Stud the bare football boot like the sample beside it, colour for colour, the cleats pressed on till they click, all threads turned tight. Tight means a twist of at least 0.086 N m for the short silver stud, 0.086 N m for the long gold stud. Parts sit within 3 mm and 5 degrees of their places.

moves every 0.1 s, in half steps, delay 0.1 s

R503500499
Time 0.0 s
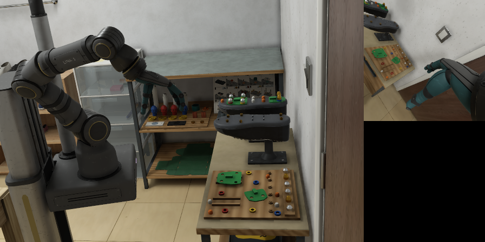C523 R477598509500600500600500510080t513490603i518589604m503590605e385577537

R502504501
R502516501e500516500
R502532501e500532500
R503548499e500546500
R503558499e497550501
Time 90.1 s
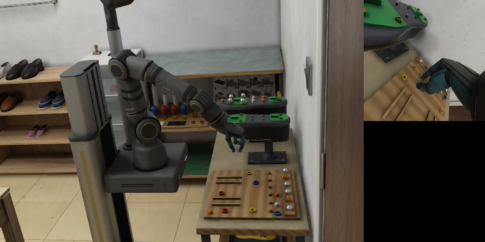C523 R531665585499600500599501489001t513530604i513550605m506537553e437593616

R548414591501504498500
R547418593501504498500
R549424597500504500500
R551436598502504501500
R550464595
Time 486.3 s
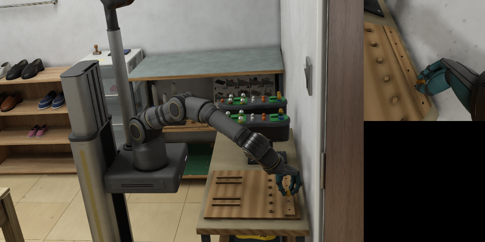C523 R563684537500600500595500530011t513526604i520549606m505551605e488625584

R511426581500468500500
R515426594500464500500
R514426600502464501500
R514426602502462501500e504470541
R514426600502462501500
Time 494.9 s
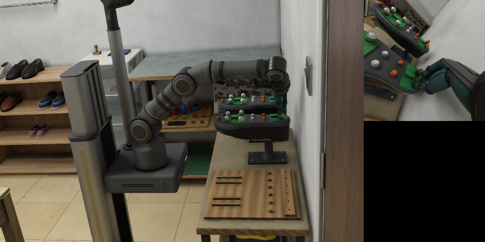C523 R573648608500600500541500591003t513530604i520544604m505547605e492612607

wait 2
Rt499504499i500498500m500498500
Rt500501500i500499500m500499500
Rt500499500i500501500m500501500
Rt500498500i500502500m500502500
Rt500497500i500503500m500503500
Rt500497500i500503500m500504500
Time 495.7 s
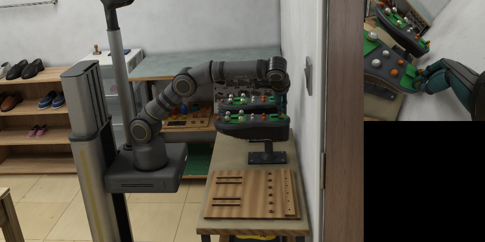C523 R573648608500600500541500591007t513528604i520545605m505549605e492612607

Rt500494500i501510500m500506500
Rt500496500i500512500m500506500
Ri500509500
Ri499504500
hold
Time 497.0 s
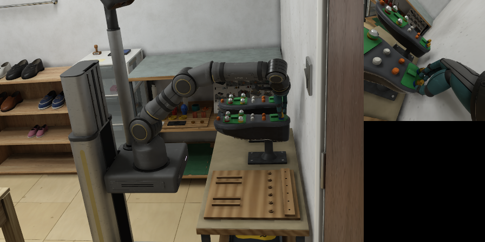C523 R573650608500600500541500591020t513523604i520556606m505556605e492612607

hold
R500500500500502500500i500494499m500496500
Rt500500501i500493499m500495500
R500500500500522500500t500499500i500499500
R500500500500564500500t500503499i499498500m500500499
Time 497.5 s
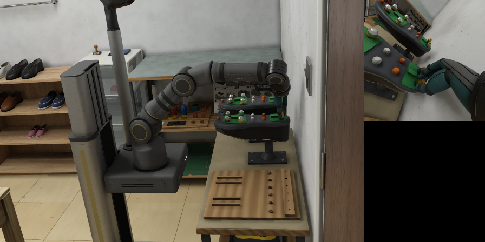C523 R573651608500600500542500591013t513525605i521550606m505551605e491611607

R498500499500604500500t501509497i499498499m500500499
R498500499500626500500t501511497i499496499m500499499
R498500499500630500500i499496498
R498500499498630499500t502509498i499495498m500496499
R500500500498628499500
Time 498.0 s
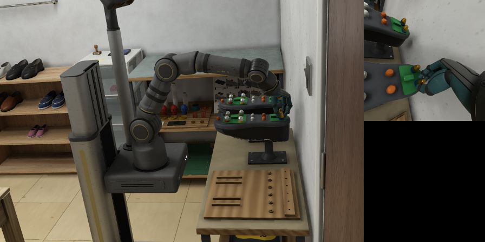C523 R573651608499600500595501531011t512527604i520550606m505552605e473597619

R500500500498624499500t503507498
R501500498498622499500
R501498498498626499500
R501498498497632498500
R501498498496636499500e576544559
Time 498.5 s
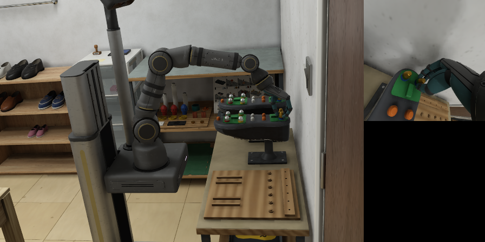C523 R573651608499600502585502447011t513528604i521551606m505552605e472597627

R501498498496626499500
R502498501497584501500
R500498500497540501500m500498499
hold
hold
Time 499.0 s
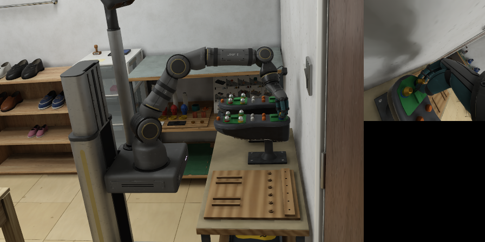C523 R573651608500600500523500403011t513527604i521551605m505551605e486605636

Rt501506499i499495499m500499499
hold
hold
Rm500498499
R499498497
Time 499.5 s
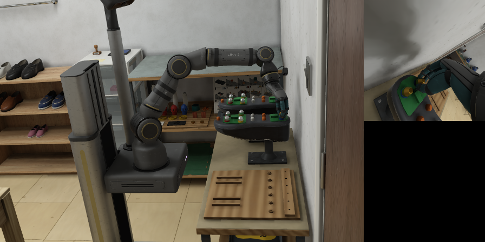C523 R573651608500600500522500403011t513527605i521551606m505551605e486606636

hold
hold
Rt502507498i498495498
Rt502506498
Rt501503499i499498499m500499500
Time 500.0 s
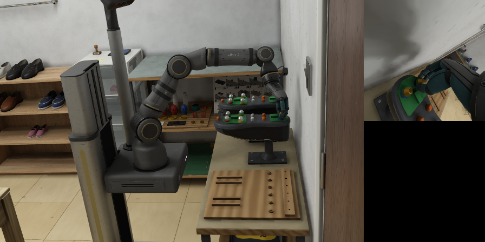C523 R573651608500600500523500403012t513527605i521551606m505551605e486606636

Rt500500501i501500500m500501500
R499498497500470500500t500499500i501501500
R499498497502426501500t500498500i500502500m500502500
R498500499502388501500t500497500i500503500m500503500
R498500499503372499500t500497500i500503500m500503500
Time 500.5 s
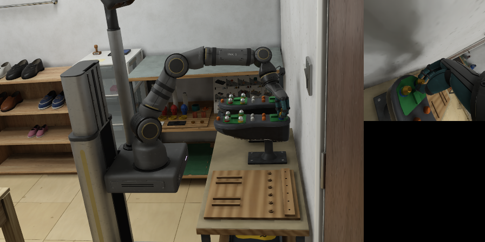C523 R573651608499600500539500408015t513525605i521552606m505552605e482603634

R498500499501368498500m500501500
R499500497501370498500t499497500
R499500497501370498500i500502500e486496441
R502498497501370498500t499500500i499502500
R502496497502368497500t500501500m500501500
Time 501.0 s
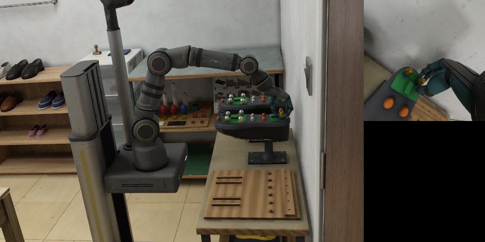C523 R573651608498600499600502493020t513522605i521555606m505555605e471596620

R503498499504364498500
R503498499504364498500t500507500i500494500m500496501
R503498499504364498500
R499498497504390498500i500493499m500495500
R499500497503434499500t500501499i499493499m500494499
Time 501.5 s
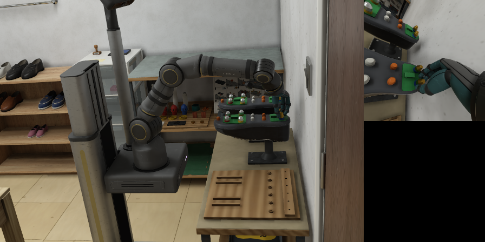C523 R573651608500600499558501582013t513526605i521552606m505552606e488609607

R499500497502498501500t500504499i499497499m500498499
R500500500502564501500t500509497i499496498m500496498
R498500499500608500500t501512497i499496498m500496498
R497500498500628500500
R498500499500632500500
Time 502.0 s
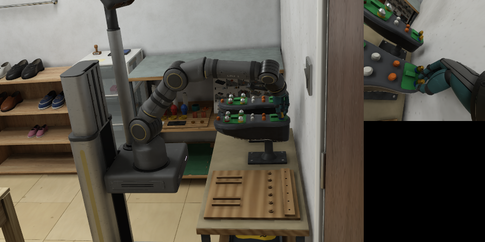C523 R573651608500600500569501572011t512526605i520550605m506551605e483604609

R498500499500630500500t501510497
R498500499498628499500i499495499
R500500500498626499500e482490557
R501500498498628499500
R501498498498630499500
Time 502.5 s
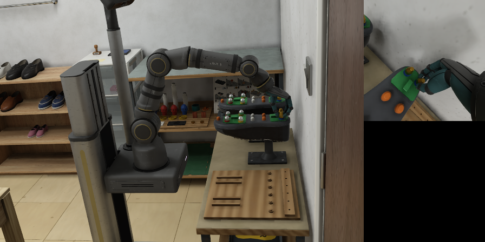C523 R573651608499600501596501471011t513528604i521552606m506552606e471596625

R502498497498634499500
R502498497496636499500
R501500498496618499500t501505499i499496499m500497499
R501500498496574499500t500502500i499500500m499500500
R499498497498514499500t500501500i500502500m500502500
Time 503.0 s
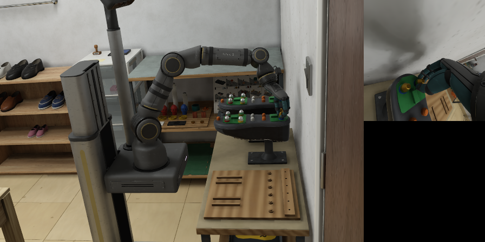C523 R573651608500600500530500405011t512527605i521550606m506551606e485604634

R499498497500448500500t500500499i500503500m500503500
R499500497502400501500t500499499i501503500m501503500
R498500499502374501500t500499499i500504500m500503500
R498500499500368500500t500498500m500503500
R498500499501368498500
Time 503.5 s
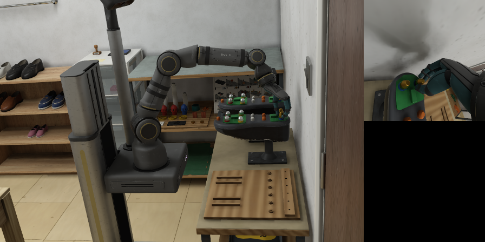C523 R573651608499600501574502433017t513525604i521555606m506555606e473597627

R501498498499370497500m500501500e477492444
R501496498501368496500
R502496497502366497500m500499500
R503496499502364497500
R504496501504364498500t500505500i500495500m500495500
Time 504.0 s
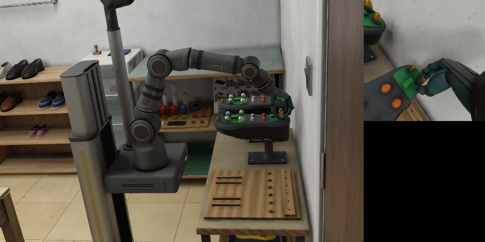C523 R573651607498600499596502527020t513523605i520556606m506556606e475599615

R503496499504364498500t500506500i500494500m500494500
R502496497504378498500i500494500m500494500
R501498496504420498500t500501500i499493500m500498500
R498500499501476498500t500503499i499497499m500497499
R498500499500546500500t500507498i499495498m499496498
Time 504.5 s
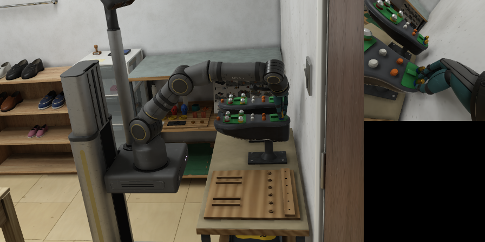C523 R573651607500600500543500590013t513526605i521551607m506552606e490612605

R498500499500596500500t500510497i499495497m499494497
R498500499500624500500m500495497
R498500499500632500500t501507498i499496499m500496498
R498498499500632500500t502508498
R498498499498628499500i499495499
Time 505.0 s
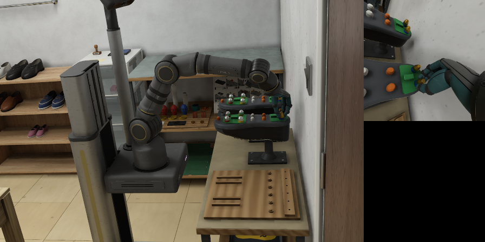C523 R573651607499600500594501535011t512527604i521551606m506551605e473598616

R500500500498626499500t502508498m500495498e476486558
R500500500498626499500m500494498
R501498498498630499500
R501498498497634498500i498494498
R501498498496636499500
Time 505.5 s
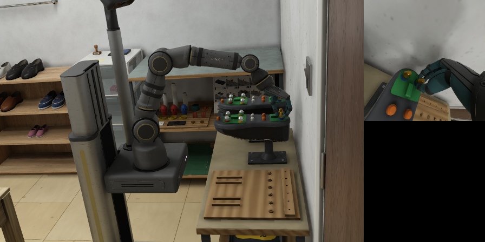C523 R573651608499600502581502441011t513528604i521551606m506551606e474598628

R501498498496628499500t501506498i499495498m500496498
R501498498496588499500t500502500i500499500m500499500
R501498498498536499500t500501500i501501500m500501500
R499498497500466500500t500500499i500503500m500502500
R499500497500412500500t501499500i500503500m500503500
